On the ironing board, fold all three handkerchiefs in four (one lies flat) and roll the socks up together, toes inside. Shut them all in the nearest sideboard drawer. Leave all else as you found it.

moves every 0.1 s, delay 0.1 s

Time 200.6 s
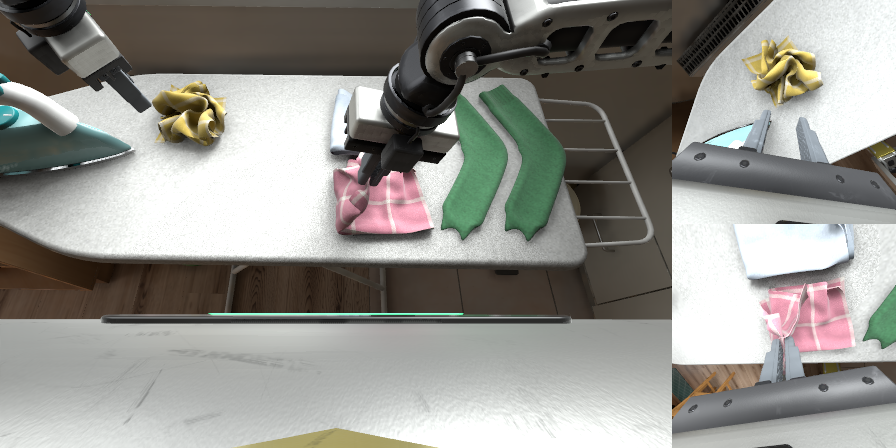C566 R512594309474597501597526499006e595530300 L431583337500599517564513424037e382512278 E500566

R515513500500500511500
R515512500500500512500
R515512500500500512500
R515511501500500512500
R514510501500500511500
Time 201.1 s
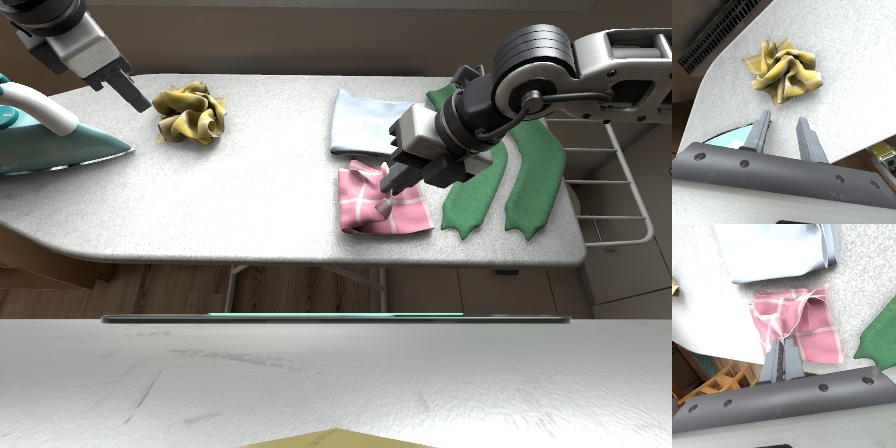C566 R520601309454589501589546499006e610536286 L431583337500599517564513424037e382512278 E500566

R512508501500500509500
R508506501500500507500
R505503500500500504500
hold
R501500500
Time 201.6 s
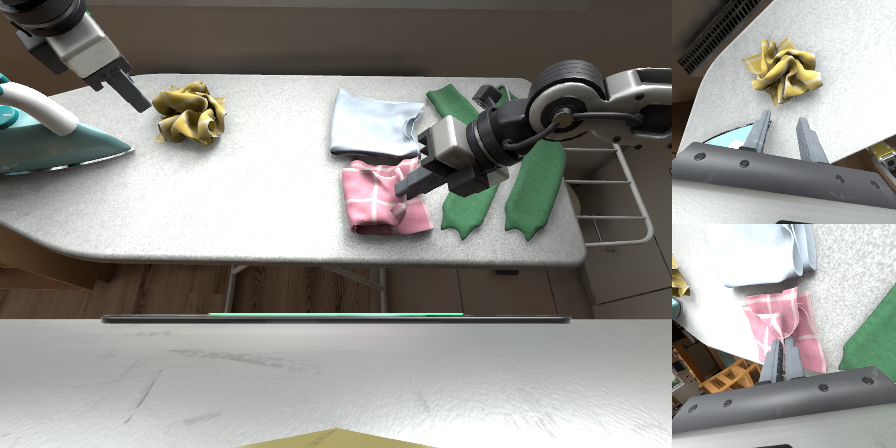C566 R524604309443582501582557499006e617538276 L431583337500599517564513424037e382512278 E500566

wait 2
R501501500500500501500
R502502500500500503500
R504502499499500505500
R507503499499500505500
R507504499500500506500
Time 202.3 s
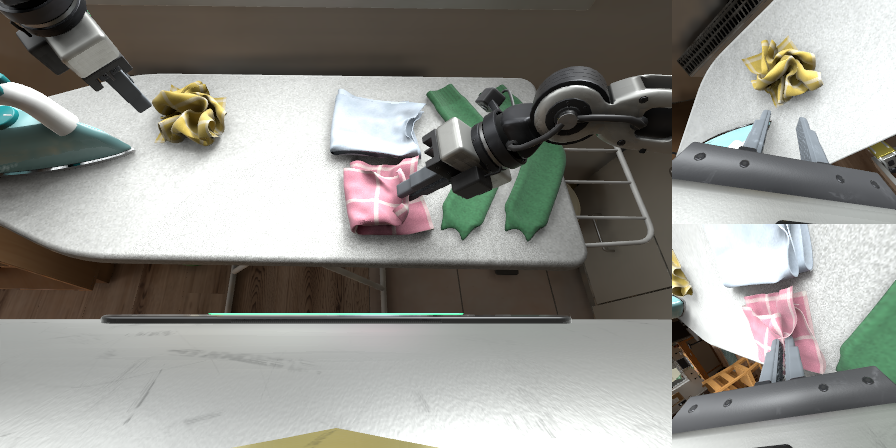C566 R526605309440580500580560499006e618538274 L431583337500599517564513424037e382512278 E500566

R507504499500500506500
R506503499500500504500
R504502499500500503500
hold
hold
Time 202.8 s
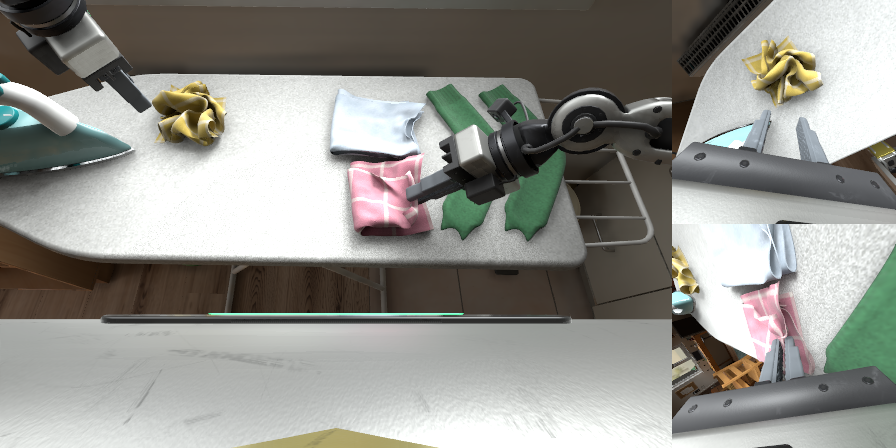C566 R529606308433574500574567499006e621539269 L431583337500599517564513424037e382512278 E500566

hold
hold
R500500500500500500506
hold
R500500500500500500510
R500500500500500500503
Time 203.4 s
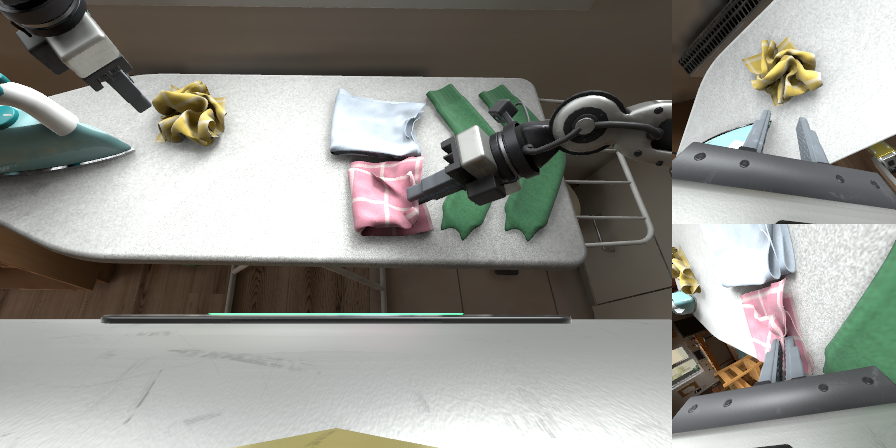C566 R529606308433574500574567499006e621539269 L431583337500599517564513424037e382512278 E500566

hold
R500499500
R500499500500500500511
hold
R501499500500500500512
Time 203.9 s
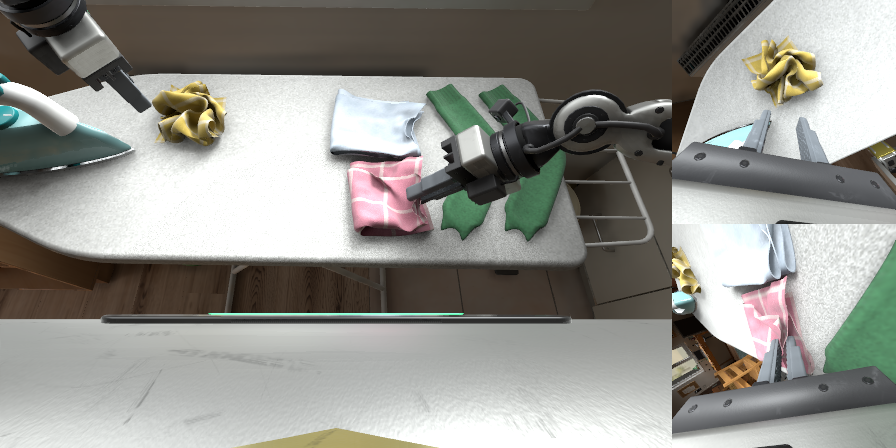C566 R529606308433574500574567499017e621539269 L431583337500599517564513424037e382512278 E500566

R502498500
R503497500500500499500
R507493500500500495500
R512488500500500491504
R513485500500500489500
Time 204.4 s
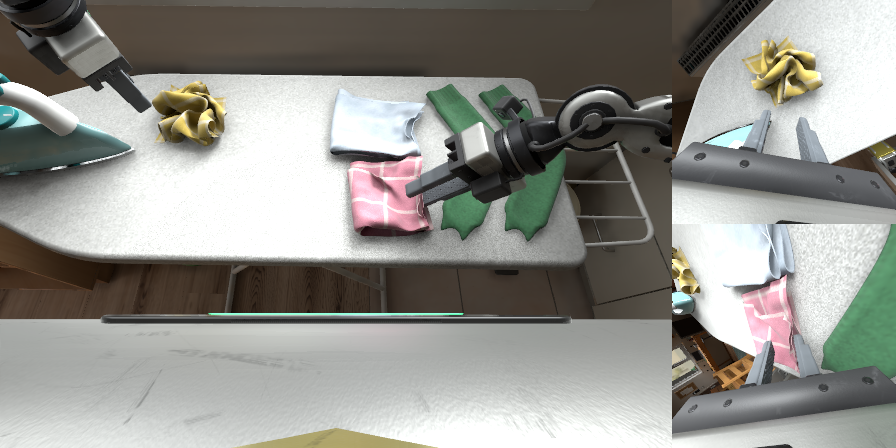C566 R531604308435576500576565499029e621538268 L431583337500599517564513424037e382512278 E500566

R509485500500500488500
R505486500499502487500
R501486500499503487500e494488515
R499487500499503486500
R499488500498503486500
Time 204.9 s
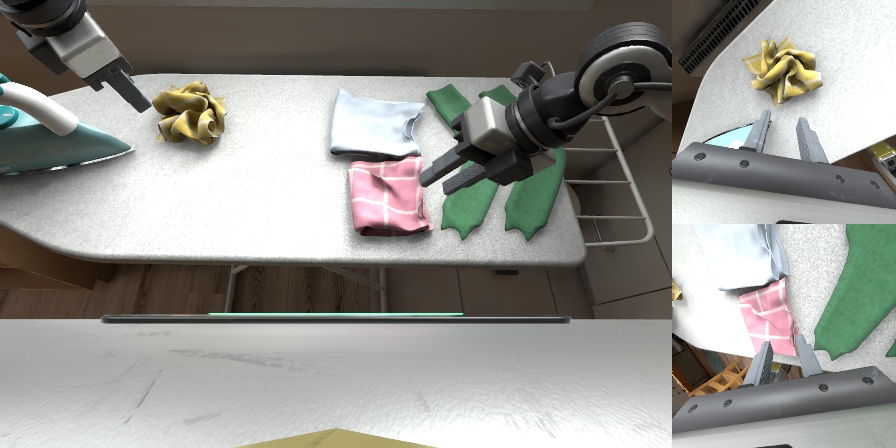C566 R535596308453589501588547496033e621532271 L431583337500599517564513424037e382512278 E500566

R499490500498503487500
R499491500499502489500
R499493500500502492500
R499496500500501495500
hold
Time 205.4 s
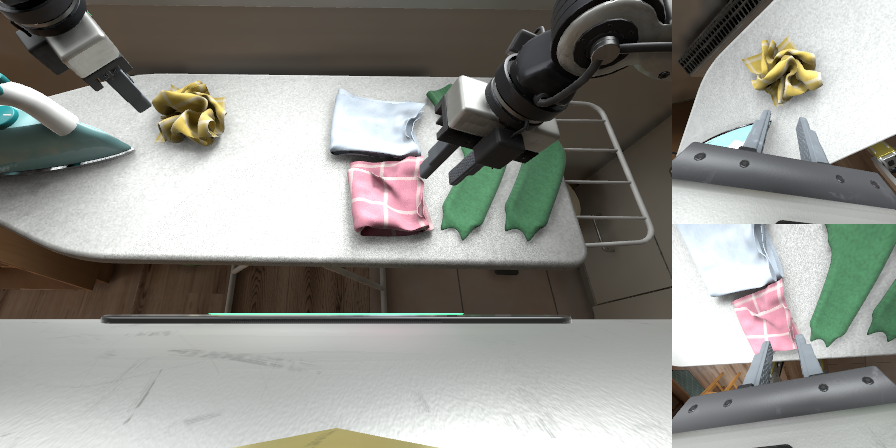C566 R534591308473596501596527491033e615528281 L431583337500599517564513424037e382512278 E500566

R500500500499500499500
R500500500
hold
hold
R498499500500501500500 L500500500500499500500
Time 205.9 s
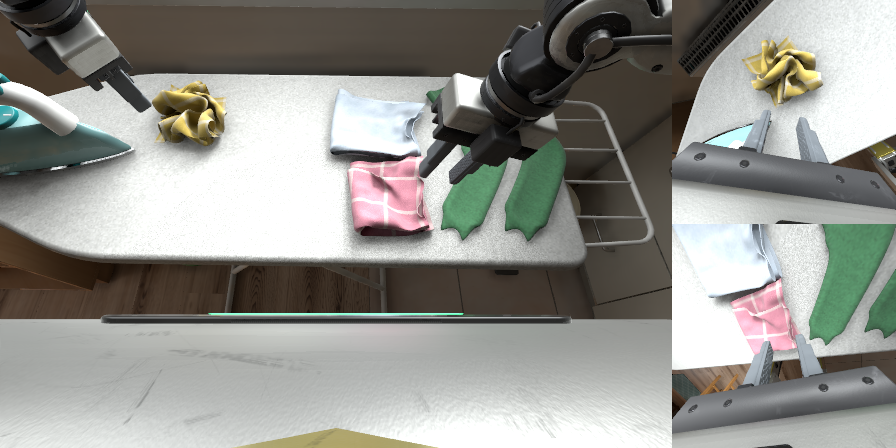C566 R534591308476597500597524490033e614528283 L431583337500599517564513424037e382512278 E500566

R496499501499503501500 L500500500500498500500
R491498503498506501500 L499500500499497500500
R487498504497509501497 L499500500499495499500
R483497505497512501500 L499500501499493499500
R481497505496514502500 L499500501498492499500
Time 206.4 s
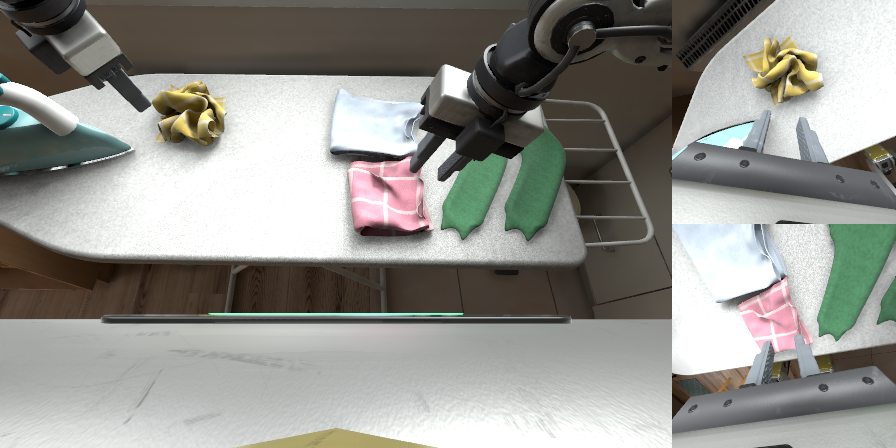C566 R530590310475597499595524479030e612528285 L431583337500599516568512428037e382512278 E500566

R479497506496514503500 L499500501498492499500
R479498507496514502497 L498500500499492499497
R478498507496514502500 L498500500499492499500
R477498508496514502500 L498500501498492498500
R477499508496515502500 L499500501498492498500
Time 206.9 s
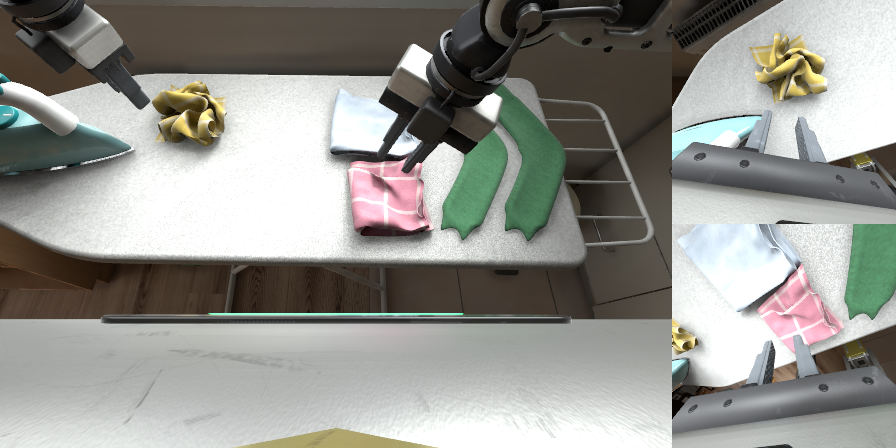C566 R519589313471596499585525453027e604529293 L430583337499599513579509439034e382512279 E500566

R476500508496515502497 L498500501498491499500
R476500508496514503500e483500512 L498500501498491499500
R476499508496514503500 L498500501499492499500
R476499509496514502500 L498500501499492499500
R475500509495514502497 L498500501498492499500
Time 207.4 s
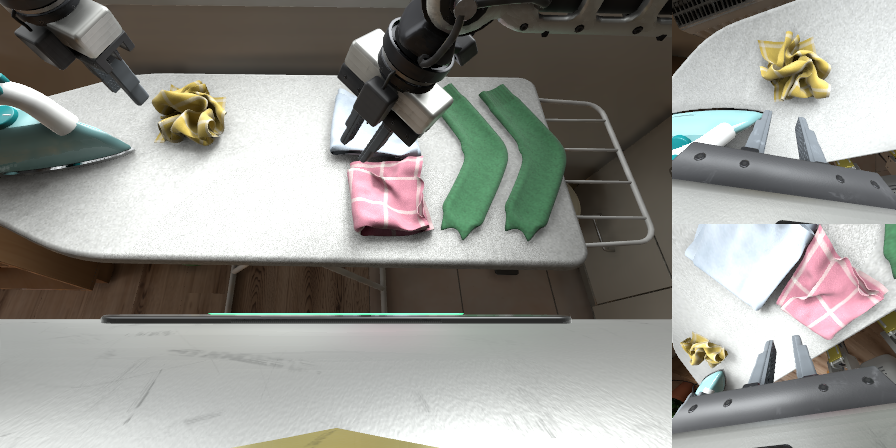C566 R507588317467595500570524432024e595530300 L429583338500599510587505450034e383513279 E500566

R475501509495514502500 L497500502498490499500
R474501510495514503500 L497501502498488499497
R473502512495514504500 L497501502498488499500e503495503
R473503513494513504500 L496501502498488500500
R473504513494513503500 L496501503498487500500
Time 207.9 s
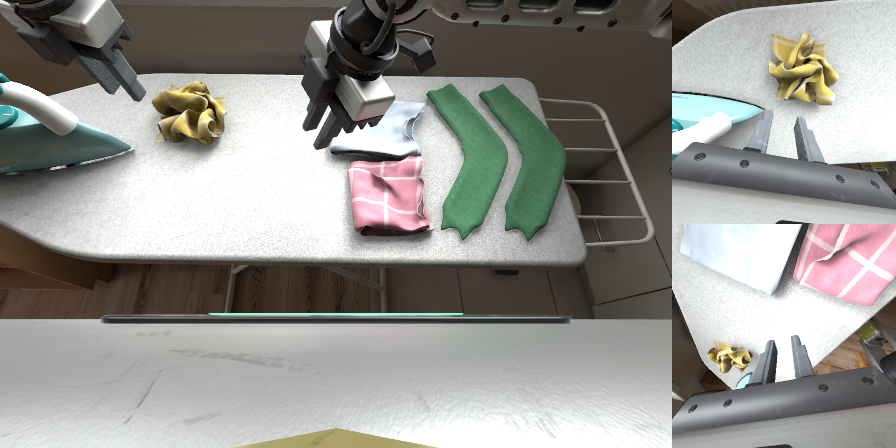C566 R492589324462593500546518413021e583532306 L427584339500600506595502470031e383512280 E500566

R472505513494514503497 L496502503498487499500
R471505513495514504500 L496501503498487499500
R470506512495513504500 L496501502498488500500
R470507512494513503500 L497501502498488500500
R470508511494514503500 L497501502498487499500
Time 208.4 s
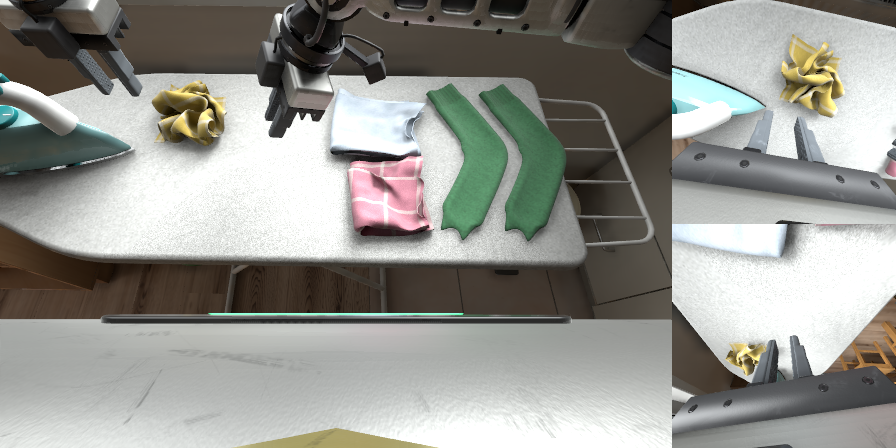C566 R476592331457590499522510403018e570537309 L425584340499600502600501493031e384512282 E500566

R471509509495513504500 L498501501498488499500
R471510508496510504500 L499501500499490500500
R473512506497508503500 L500500500499492500500
R476513505497506502500 L500500500500494500500
R482511503498504502500 L500500500500496500500
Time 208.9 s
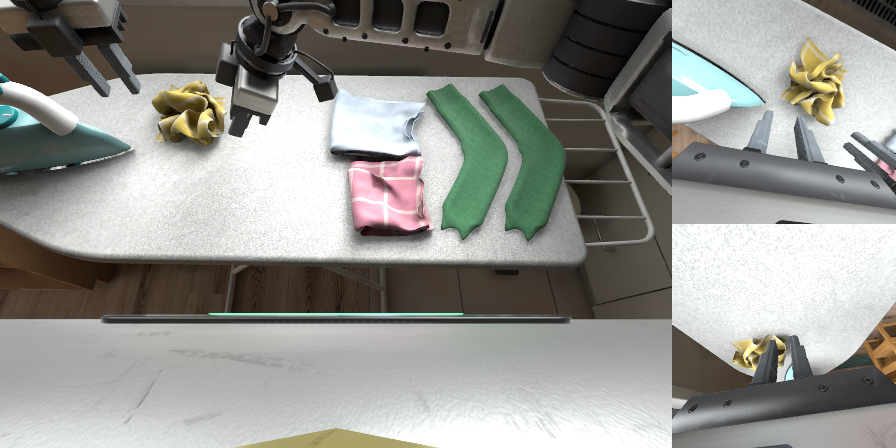C566 R461597335452588500502502400018e556542309 L424585341500600500599500513031e385512283 E500566

R489507502 L500500500500497500500
R495503501500501501500
hold
hold
hold
R500501500
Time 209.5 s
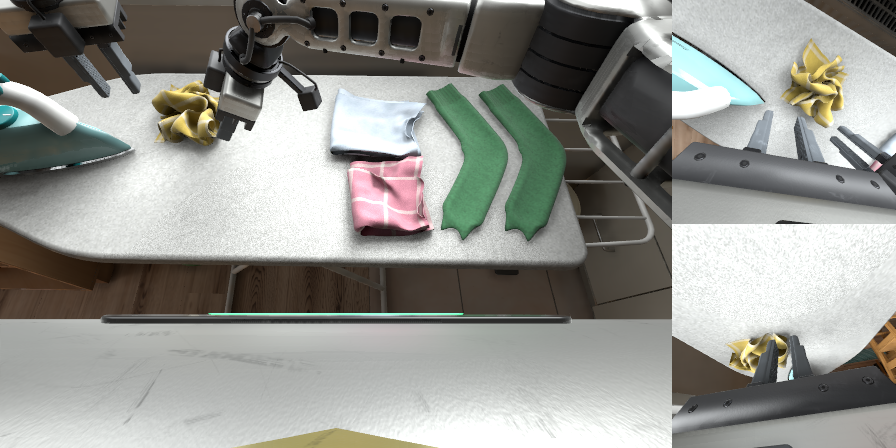C566 R457600336450587500499500400018e550544309 L424585341500600500599500516031e385512283 E500566

R499502500500500501500
R497503500500500503500
R497504500500501505500
R496505500500501506500
R495506499500500506500
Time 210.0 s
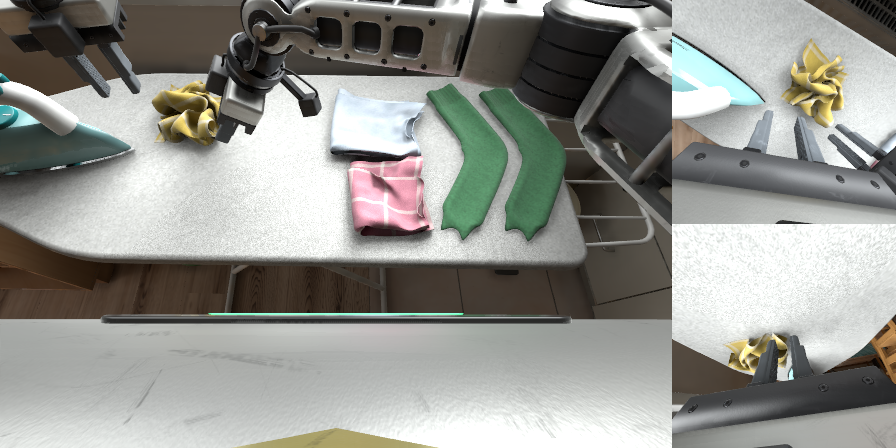C566 R455602336446584501499500400018e551546308 L424585341500600500599500516031e385512283 E500566

R494506500500500506500
R494506500500500506500
R495506500500500504500
R495506500500500502500
R494506500500500502500
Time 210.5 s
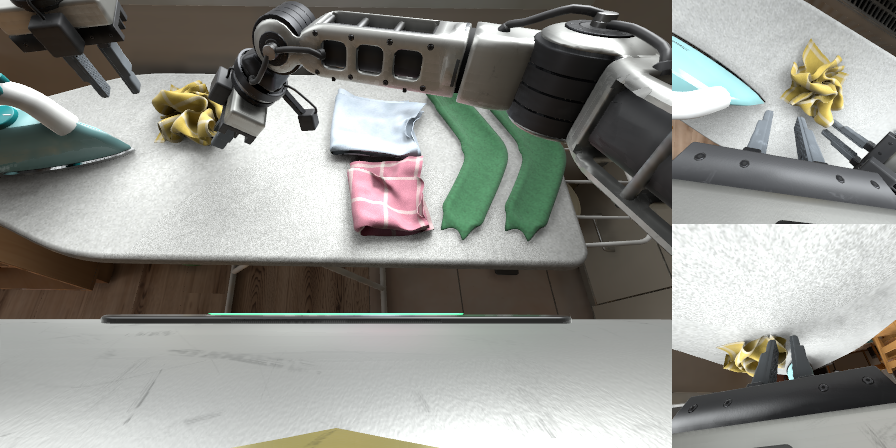C566 R452605336438579501499500400018e552551306 L424585341500600500599500516031e385512283 E500566

R494506500
R494505500500500501500
R495504500500500501500
R497503500
R498502500
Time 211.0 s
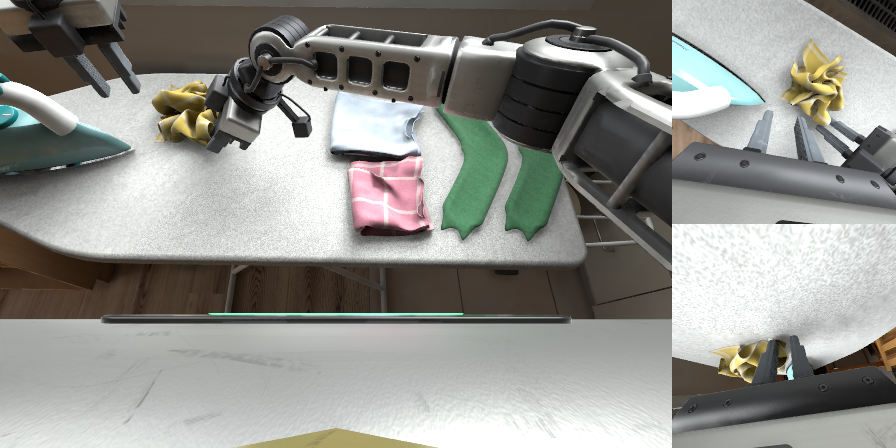C566 R450608336436577501499500400018e549553305 L424585341500600500599500516031e385512283 E500566

hold
hold
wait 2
R500500500500500500497
hold
R500500500500500500496
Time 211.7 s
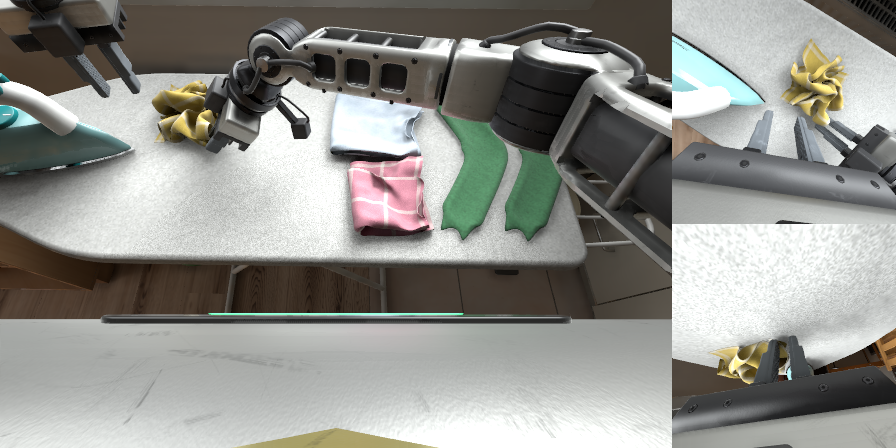C566 R449608336436577501499500400015e549554305 L424585341500600500599500516031e385512283 E500566

hold
R500500500500500500497
hold
R500500500500500500495
hold
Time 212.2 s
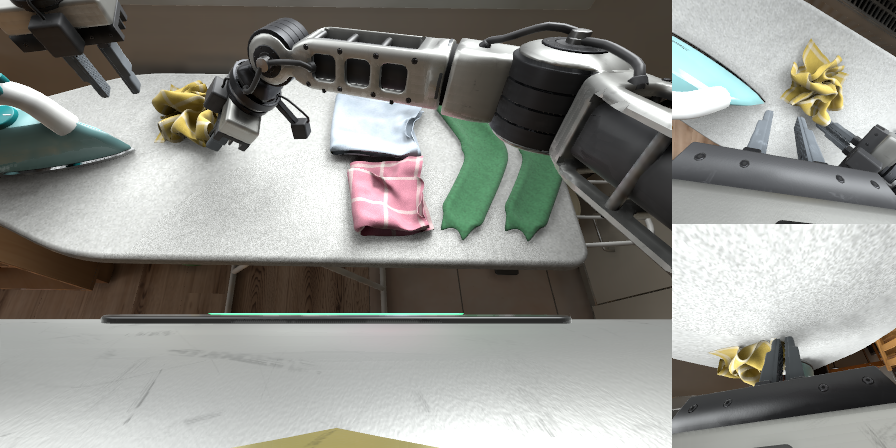C566 R449608336436577501499500400002e549554305 L424585341500600500599500516031e385512283 E500566

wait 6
R501499500 L500500500500498500500
R502499499 L500500501500496500500
R504499499 L501500501500493500500
R505499499 L501500500500490500500
R507498499500500499500 L500501500500486500500
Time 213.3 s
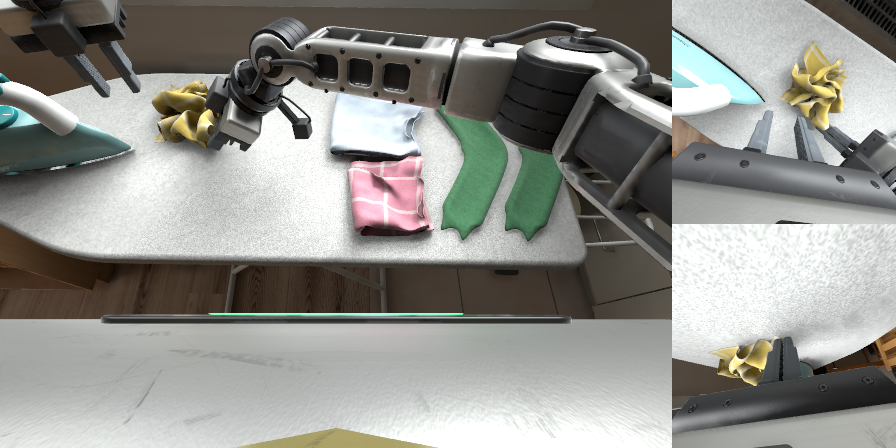C566 R450608336436577501499500400002e550554305 L425585341500600500598500522031e385512283 E500566

R508498498 L500501500500485500500
R508498497500500499500 L500501500500484500500
R508499498500500499500 L500502500501484500500e501498501
R508498497500500498500 L500502500501484500500
R509498497 L500502500500484500500
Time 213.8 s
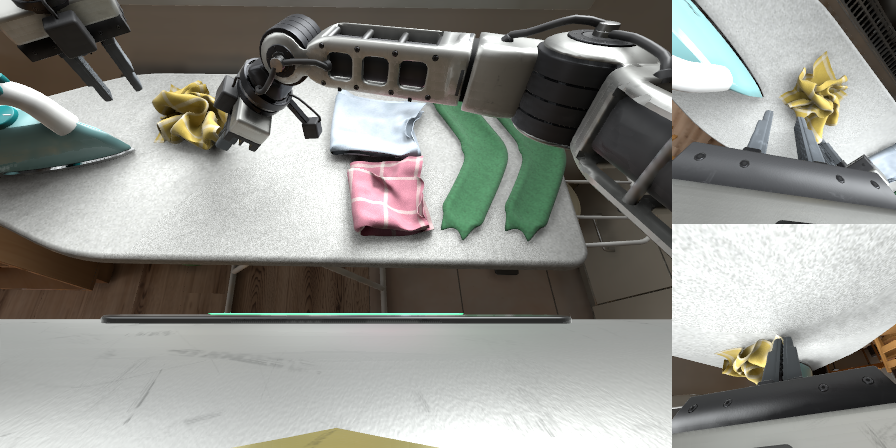C566 R454607335437578501499500400002e554553306 L425585341500600500588500548031e385512283 E500566

R510499497500500498500 L500503499500484500500
R510499497500499498500 L501503499500485500500
R511498497500500498500 L501503499500485500500
R511498496500500498500 L501503498500484500500
R511499496500500498500 L501504498500484500500e501498501
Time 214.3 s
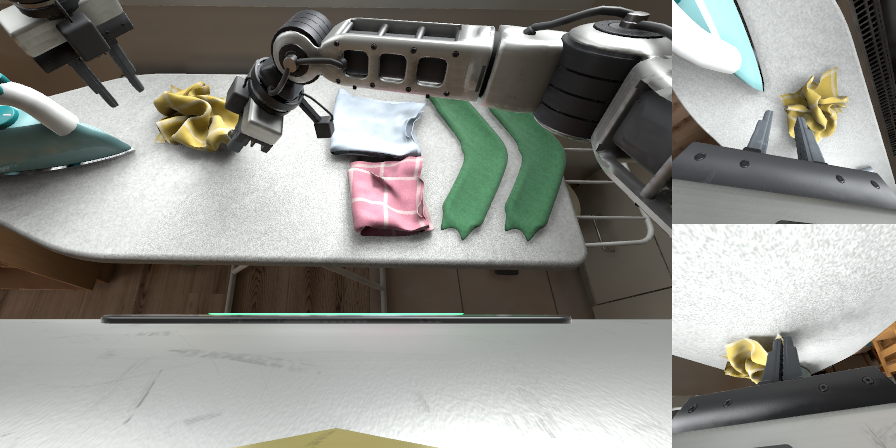C566 R459606333440580501499500400002e559551306 L425587340500600500570500571031e385513283 E500566

R511499497500500498500 L500505498500484500500
R510499497500500498500 L500504499500484500500
R510499497500500497500 L500505499500484500500
R510499497500500497500 L501506499500485499500
R510500497500500497500 L501508499500485499500
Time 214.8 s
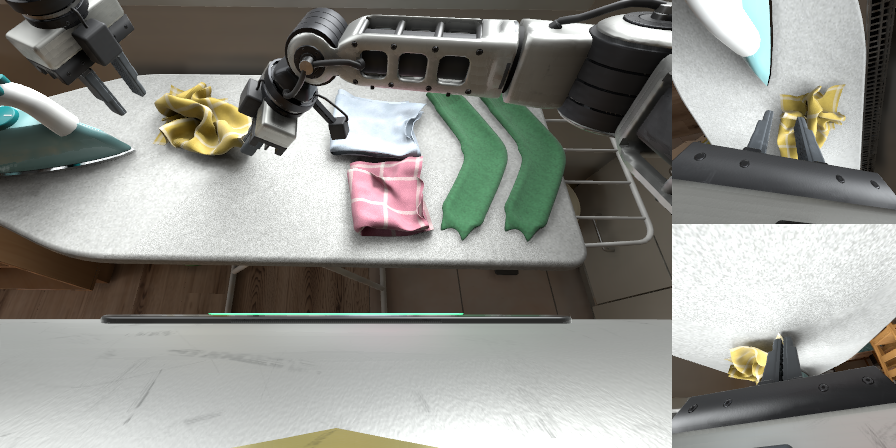C566 R465605331444583501499501400002e563549307 L425589340499600500545500589031e385513283 E500566

R511501497499500497500 L501509500500484500500
R510500497499500497500 L501509500500484501500
R509500497500500497500 L501509500500486500500
R507500498500500497500 L501509500500488500500e502499502
R505500499 L501507500500492500500
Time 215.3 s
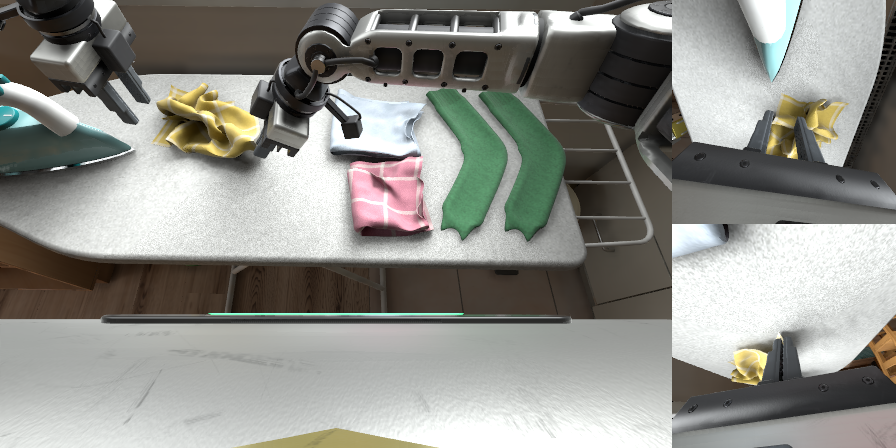C566 R470605329448585501499500400002e567548307 L426594339500600500518500598031e386515284 E500566

R503500500500500499500 L501503501500495500500
hold
R500500499 L500501500
hold
hold
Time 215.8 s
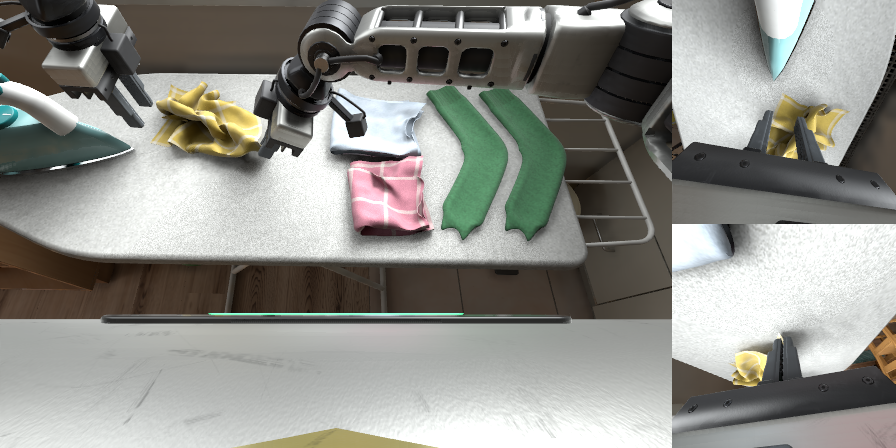C566 R472605329450587501499500400002e568547307 L426595340500600500510500600031e387514285 E500566

hold
L500501500500501500500
L500503500500502500500
L500507501500504500500
L501510501500505500500
L501511502500506500500
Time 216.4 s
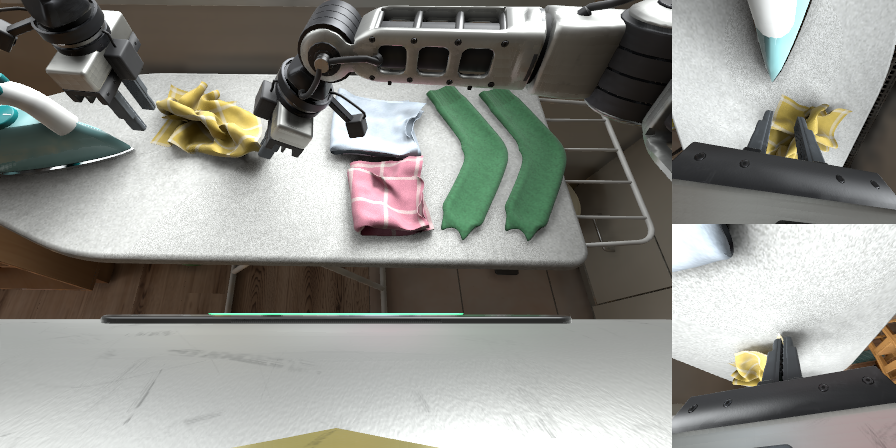C566 R472605329450587501499500400002e568547307 L426598340500600500514500599031e387515286 E500566

L500511502500506500500
L500511501500507500500
L501510501500506500500
L501507502500504500500
L500505501500503500500
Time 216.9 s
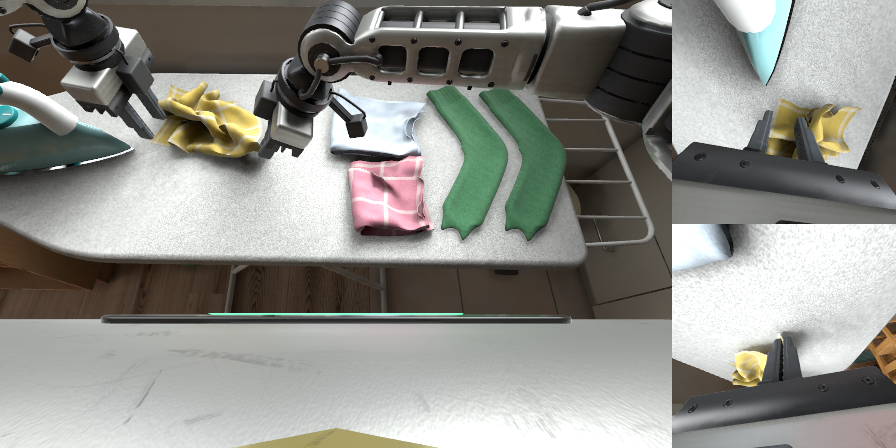C566 R472605329450587501499500400002e568547307 L426603340500600500525500597031e388517287 E500566

hold
L500501500
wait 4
L500501500
L500502500
L500504500
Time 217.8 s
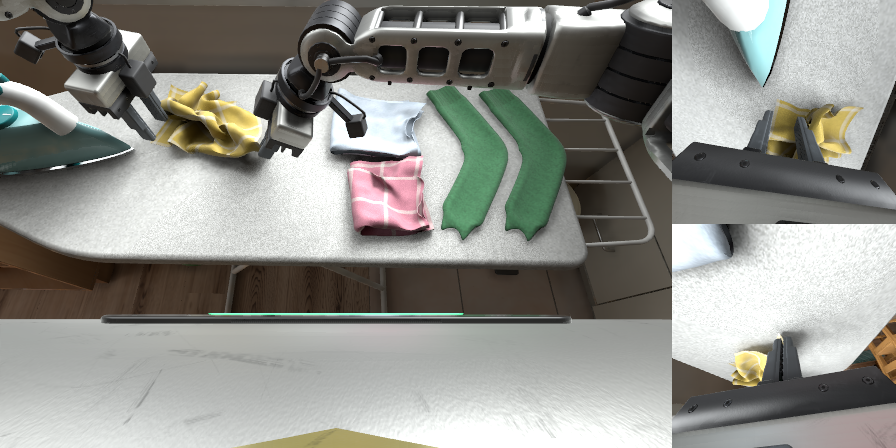C566 R472605329450587501499500400002e568547307 L426604341500600500527500596031e389518288 E500566

L500505500
L500505500
L500505500
L500505500
L500505500
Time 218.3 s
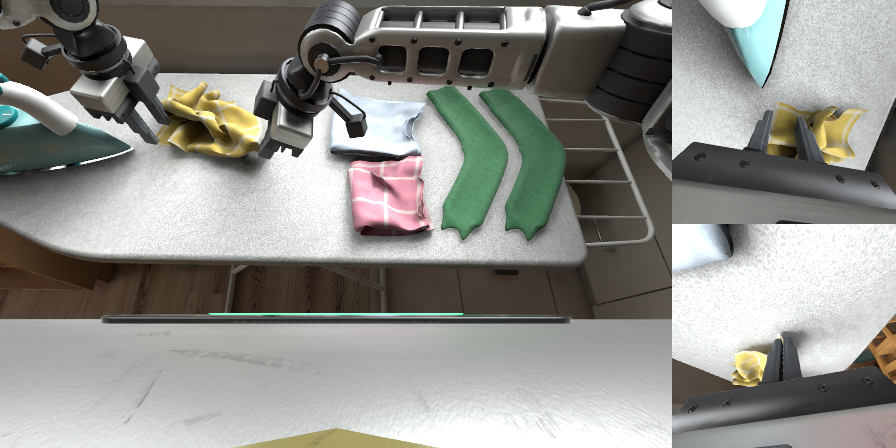C566 R472605329450587501499500400002e568547307 L426607341500600500527500596031e389519289 E500566

L500505500
L500506500
L500506500
L500505500
L500505500
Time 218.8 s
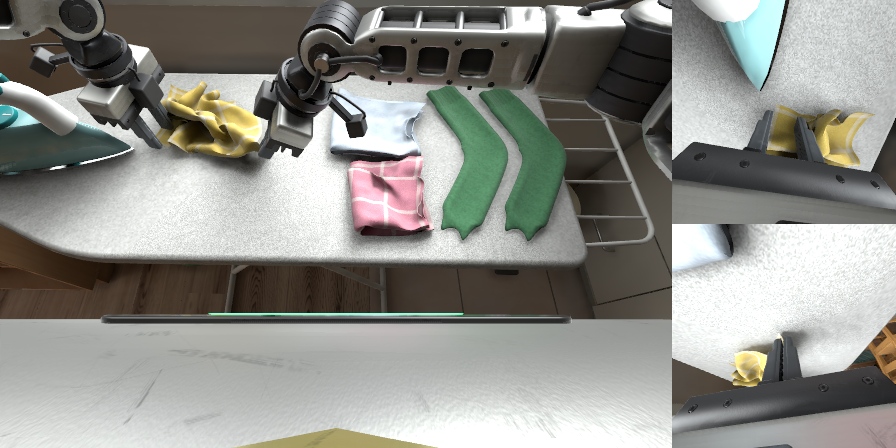C566 R472605329450587501499500400002e568547307 L426610341500600500527500596031e390521289 E500566

L500504500
L500500500
hold
hold
hold
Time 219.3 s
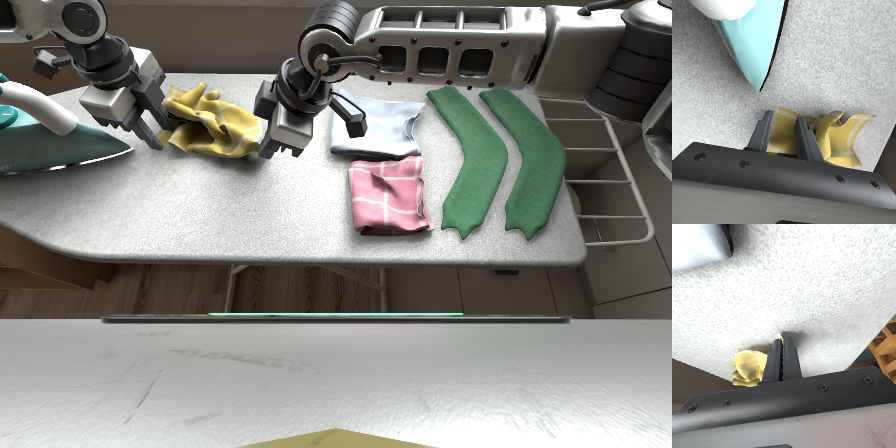C566 R472605329450587501499500400002e568547307 L426611341500600500527500596031e390521289 E500566

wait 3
L500501500500500499500
L500502500
L500503500
L500503500500500500496
hold
hold
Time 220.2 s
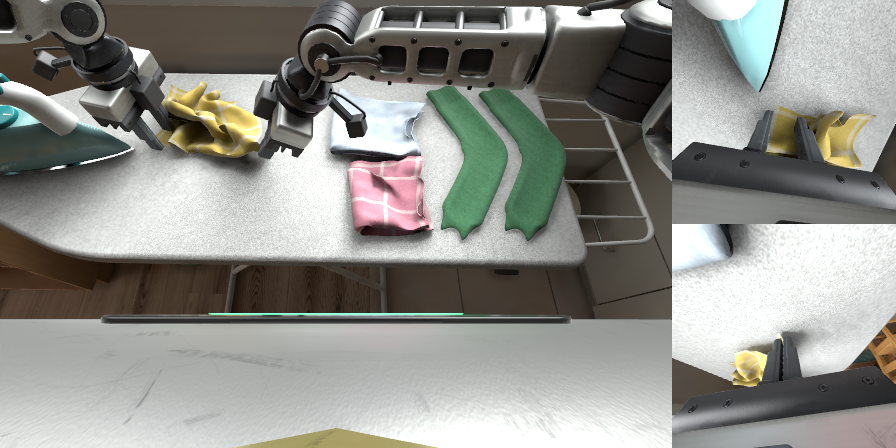C566 R472605329450586501499500400002e568547307 L426611341501600500527500596028e389521289 E500566

hold
L500503499500500500496
L500504500
L500503501500500500496
hold
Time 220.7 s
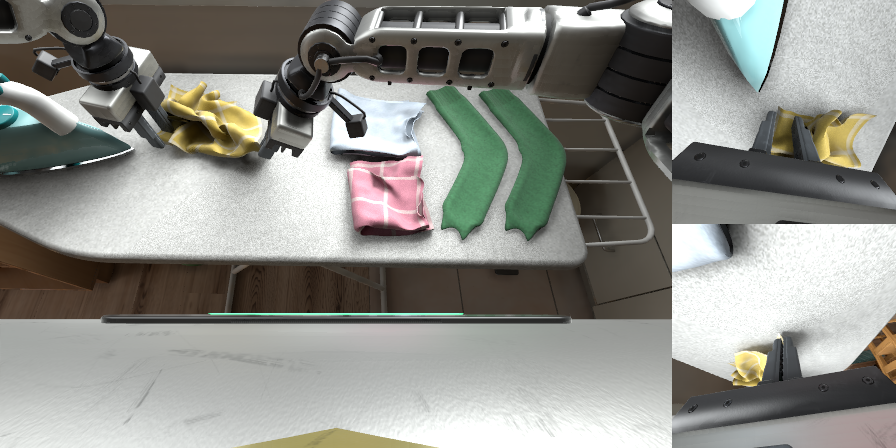C566 R472605329450586501499500400002e568547307 L426611341501600500527499596020e389521289 E500566

L500504501500500500496
L501504502
L501503502500500500495
hold
L500503502500500500497
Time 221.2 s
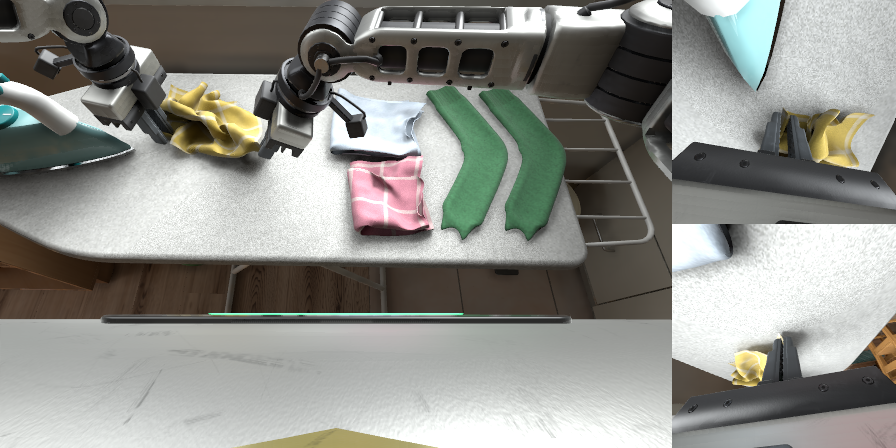C566 R472605329450587501499500400002e568547307 L427611342501600500527499596011e390521290 E500566

hold
L500504502500500500497
L500504502
L500503502
L500503503
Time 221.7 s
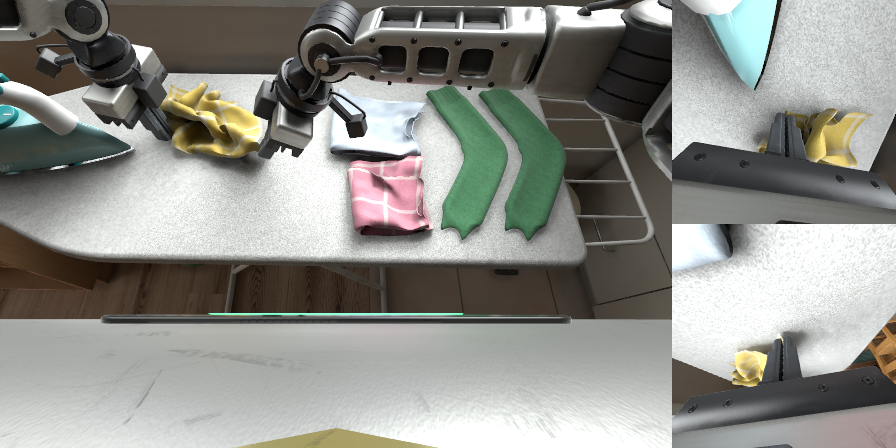C566 R472605329450586501499500400002e567547307 L427611342501600501526499596002e390522290 E500566

hold
L501504502
hold
L500503502
L500503501
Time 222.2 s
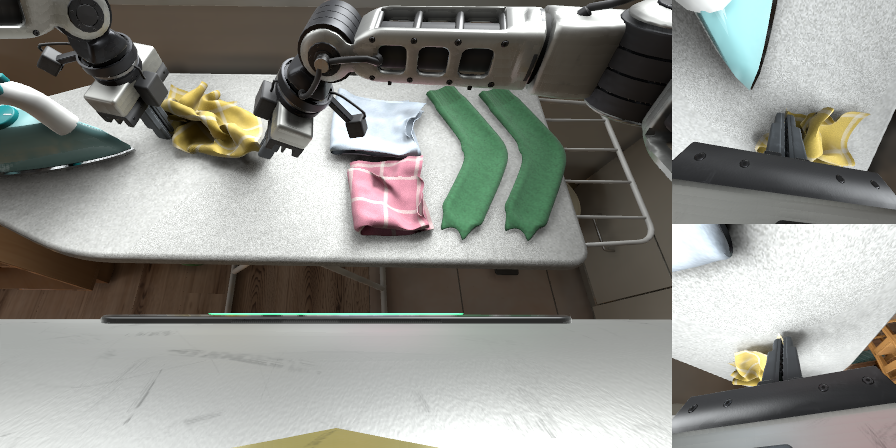C566 R472605329450587501499500400002e568547307 L427611343500600500527499596002e391522291 E500566

hold
hold
R501498502 L500500500
R502496503500500499500 L500496500499499500500
R505492505 L501489500499497500500
R507488507500500498500 L501482499500496500500
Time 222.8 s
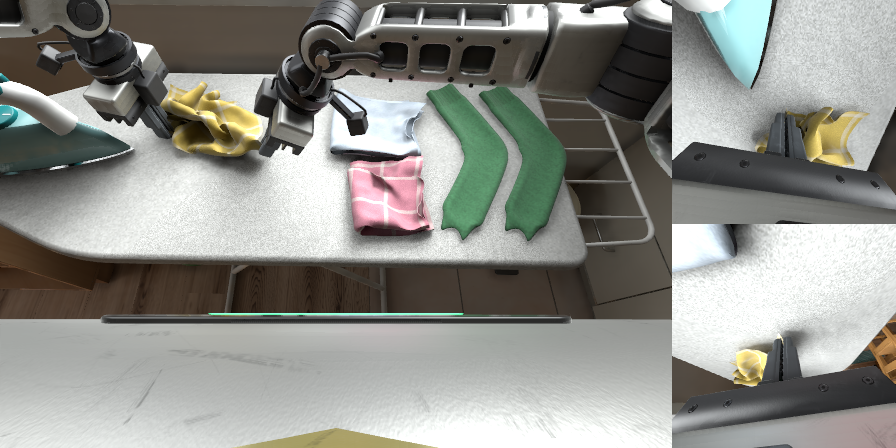C566 R472604329450587501499500400002e568546307 L427610343500600500526500597002e391521290 E500566

R509484509500500498500 L501477498500495501500
R509482509499500497500 L501475499500494501500
R509480509500500497500 L502474500500494500500
R508478510500500498500 L502473500500495500500
R508477510500500498500 L502473501499496500500e500488498
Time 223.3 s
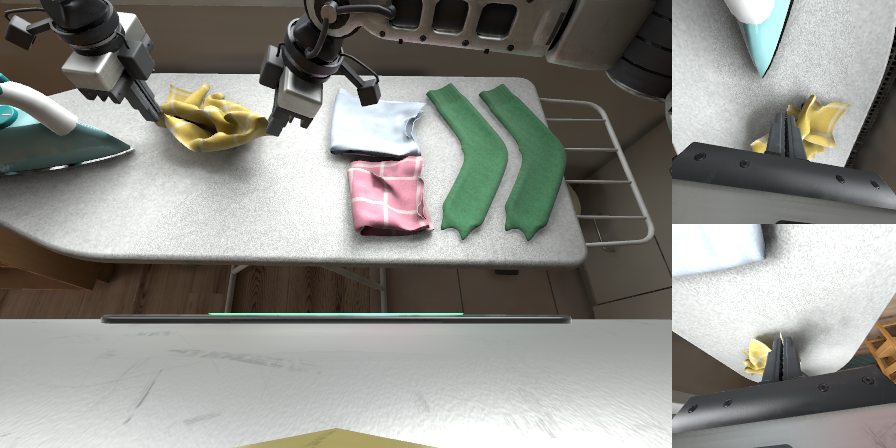C566 R477595334454589501499500400002e569540308 L428598343500600500517500599002e389517288 E500566

R509476509500500498500 L502473501499496500500e501488499
R508475509500500498500 L502474501500496500500e500488497
R507476508500500497500 L502474500500496500500
R506475507 L502474500500496500500
R506474506500500498500 L502473501500496500500
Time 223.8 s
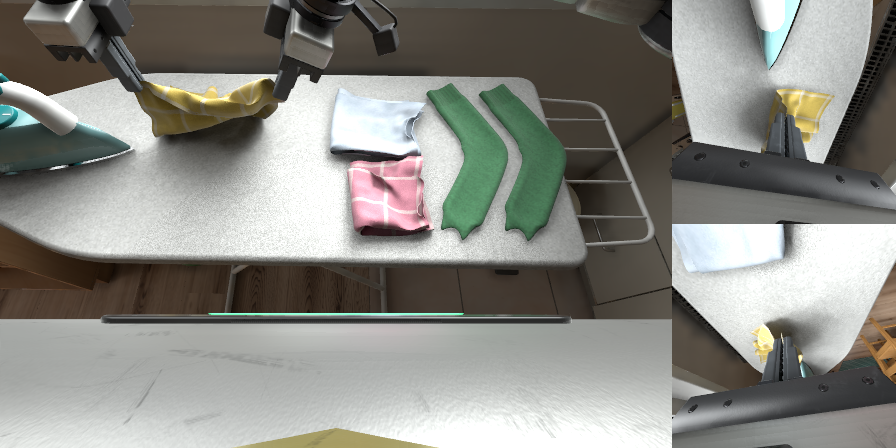C566 R481582339457591501499500400002e571533309 L429583343500600500509500600002e388510286 E500566

R506475505500500497500 L502473500500497500500
R504475504 L502474500500498500500
R503475504500500498500 L501474500500498500500
R503474504500500497500 L502474500
R503473503500500497500 L502474500499499500500e504486499
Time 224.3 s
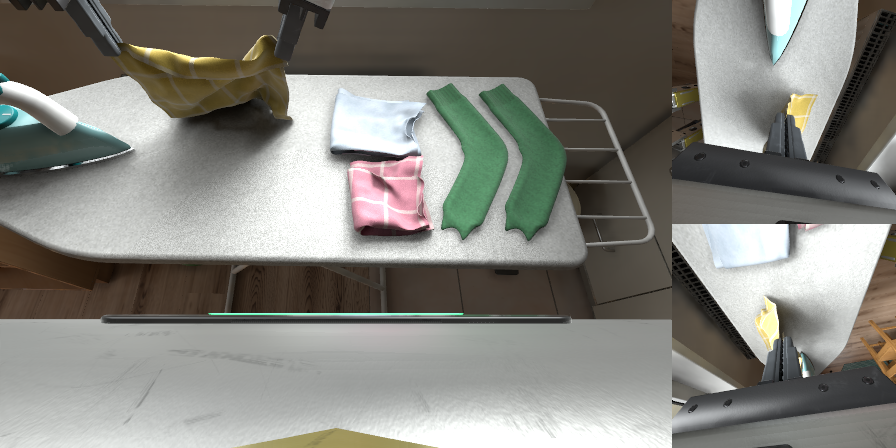C566 R484569341461592501499500400002e570525310 L430569343500600500504500600002e388506285 E500566

R502474502500500498500 L501474500499499500500e504487499
R502476502500500498500 L501476500500499500500
R502479502 L501480500500499500500
R501485501500500499500 L500486501
R500492501 L501492501
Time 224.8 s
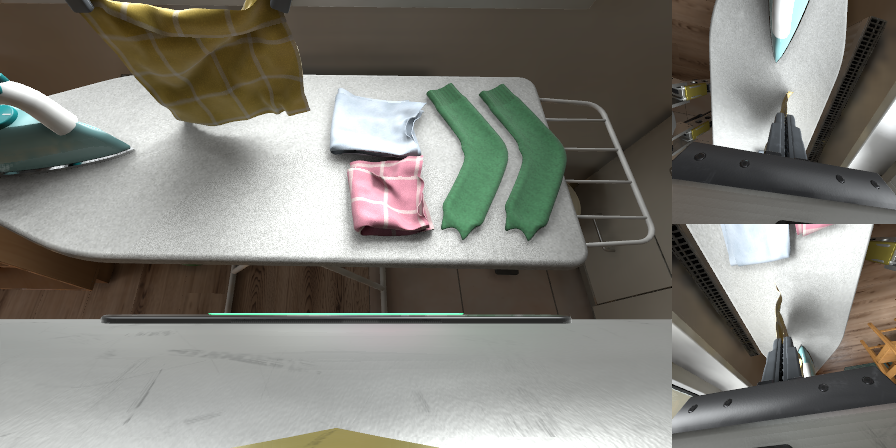C566 R485555343465594501499500400002e568517310 L431556343500600500502500600002e390501284 E500566

R500496500 L501496500
L500499500
R500500500
hold
hold
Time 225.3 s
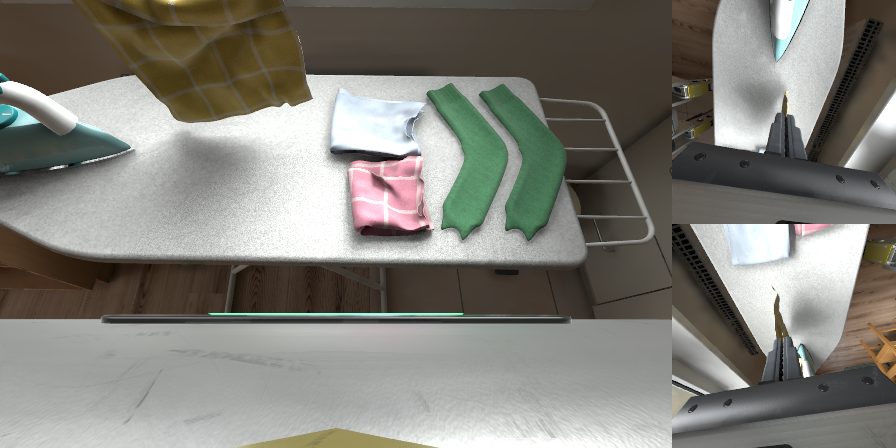C566 R485553343465594500499500400002e567516310 L431554343500600499502501600002e390500284 E500566

hold
hold
hold
hold
hold
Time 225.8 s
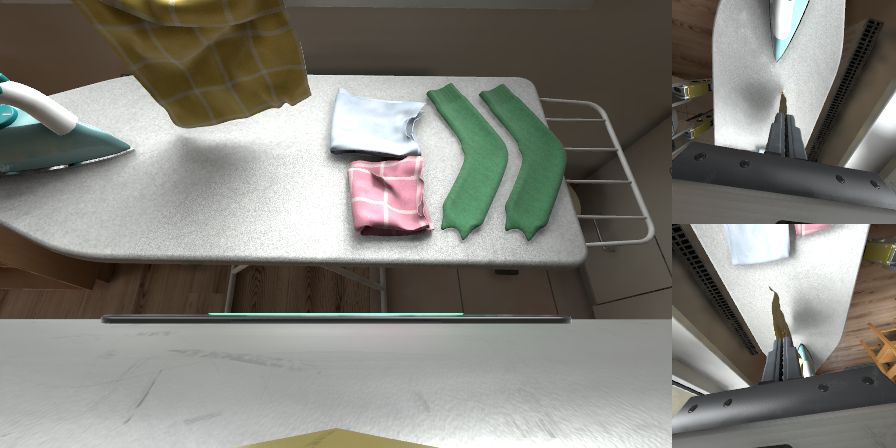C566 R485553343465594500499500400002e567516310 L431554343500600499502501600002e390500284 E500566

R500501502 L500501502
R501503505500500499500 L500502505500499500500
R501507508 L500505508
R501510509 L500508508
R501513505 L500511504501500500500
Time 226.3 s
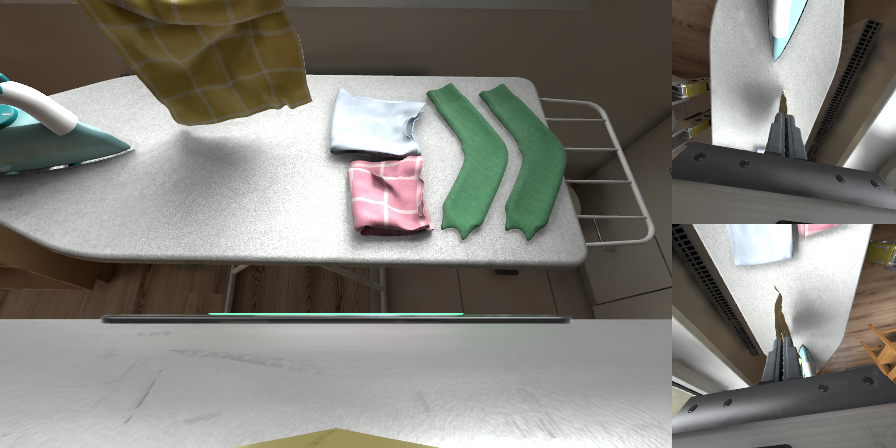C566 R485554345466594500499500400002e566516310 L431555345500600499501501600002e391500285 E500566

R501516500500500499500 L500513500
R500517494500500498500 L500515494
R500517490500500498500 L499515490
R500516488500500498500 L499514488
R500515487500500498500 L500513487
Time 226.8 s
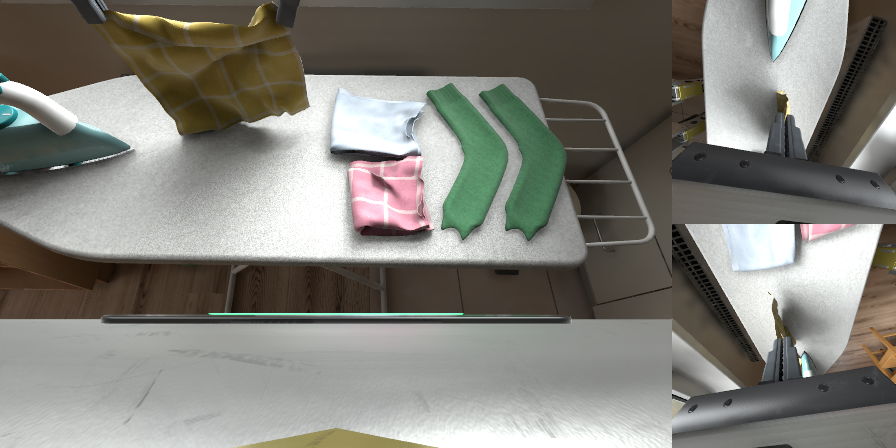C566 R486562344468595500499500400002e567520311 L431561345500600500501500600002e389503285 E500566

R500513486500501498500 L500512486
R500511484500500498500 L500510484e493501491
R500510483500500498500 L500509483
R500509482499500498500 L500508482
R500509482499500498500 L500509481
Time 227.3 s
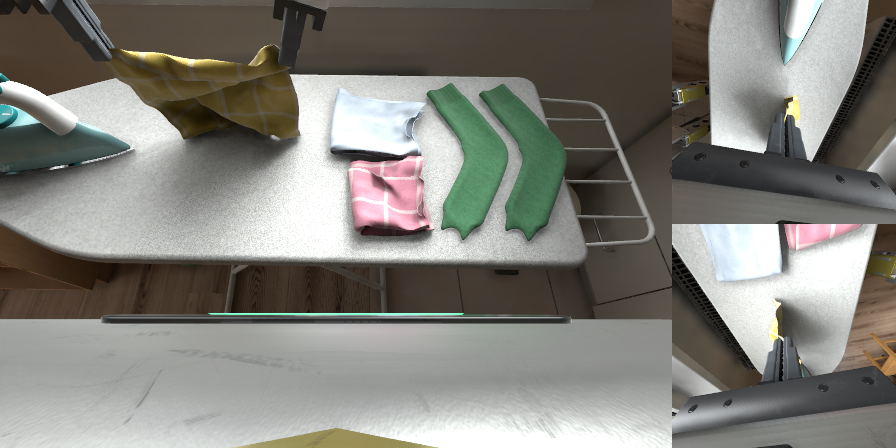C566 R486570336472596500499500400002e569522310 L431568336500600501501499600002e385505280 E500566

R500509482500500498500 L500509481
R500510482500500498500 L500509482
R500510482500500498500 L500509483
R500510482500500498500 L500509483
R500509483500500498500 L500509483
